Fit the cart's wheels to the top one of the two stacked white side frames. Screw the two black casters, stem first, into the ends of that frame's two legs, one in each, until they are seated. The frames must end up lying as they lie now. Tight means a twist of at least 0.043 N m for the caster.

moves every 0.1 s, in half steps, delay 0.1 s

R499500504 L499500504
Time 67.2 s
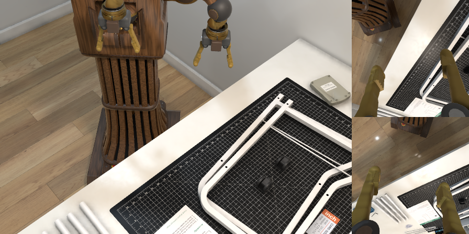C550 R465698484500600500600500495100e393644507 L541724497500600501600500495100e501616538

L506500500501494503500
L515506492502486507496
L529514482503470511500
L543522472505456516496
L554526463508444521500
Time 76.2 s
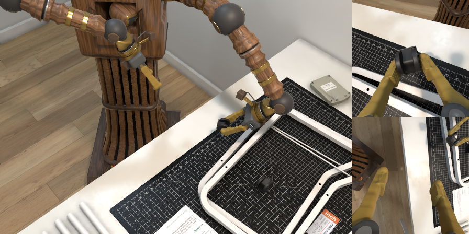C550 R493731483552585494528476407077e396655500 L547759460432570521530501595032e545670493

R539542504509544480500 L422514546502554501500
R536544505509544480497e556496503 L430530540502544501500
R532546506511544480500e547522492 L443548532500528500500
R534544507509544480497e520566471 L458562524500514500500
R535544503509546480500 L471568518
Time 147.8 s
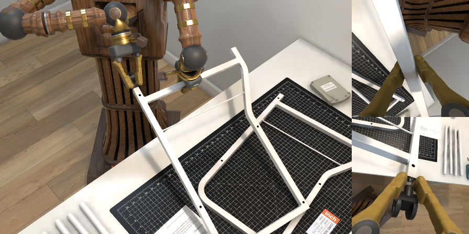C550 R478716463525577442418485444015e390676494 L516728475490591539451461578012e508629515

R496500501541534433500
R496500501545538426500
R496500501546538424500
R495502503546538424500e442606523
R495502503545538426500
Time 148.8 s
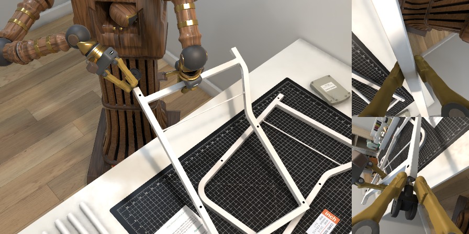C550 R477717462575553459447584511014e367713503 L516728475490591540451461578012e508629515

R500502506540534435500
R500502506540534435500
R500502506540534435500
R502502507539532433500
R504502508539534433500
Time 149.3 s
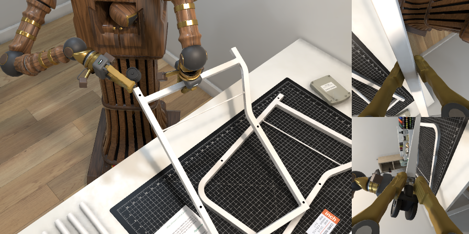C550 R476717463583526450501589546014e369738516 L516728475490591540451461578012e508629515

R504502508541534431500
R504500508541534431500
R504500508541532433516
R503500505527524454500
R503500505514512477500
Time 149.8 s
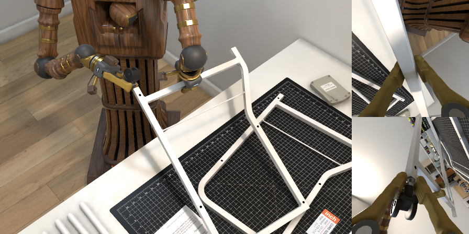C550 R477718463574501432556555562016e389762540 L516727475490591540451461578012e508629515

hold
hold
hold
hold
hold
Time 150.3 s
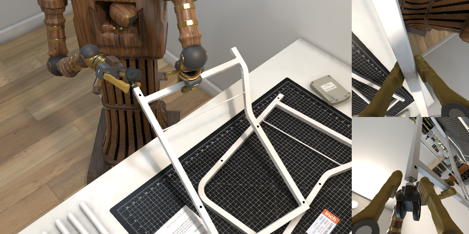C550 R477718463570498429564545562030e396765546 L516728475490591540451461578012e508629515

hold
R503498505
hold
hold
hold
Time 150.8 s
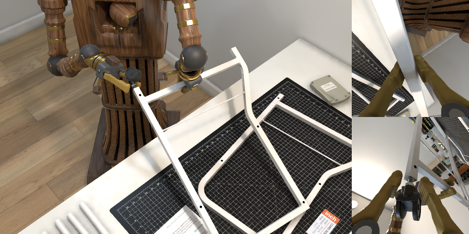C550 R477718463570498429564545562030e396765546 L516728475490591540451461578012e508629515

hold
R503496505478482535500
R503494505456464570500
R497494501442452595500e340352326
R494496498440448602500
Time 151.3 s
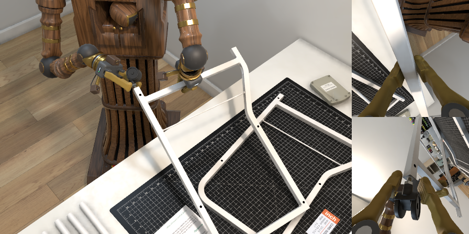C550 R478718464576503435549563561030e386760536 L516728475490591540451461578012e508629515

R496494501439448604500e403306359
R496494501439448604500
R497492501440448602500
R499492502440448602500e515334421
R501492503440448602500e540350435
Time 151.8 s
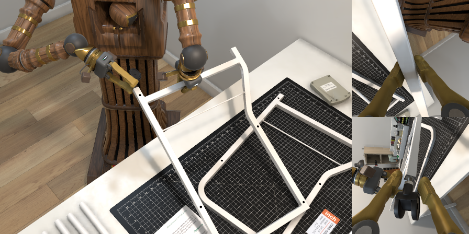C550 R477717463580542456466591525031e366721507 L516727475490591539451461578012e508629515

R503494505441448603500e559364448
R504494508441448603500
R504494508441448603500
R504496508440448602500
R504496506441452597500
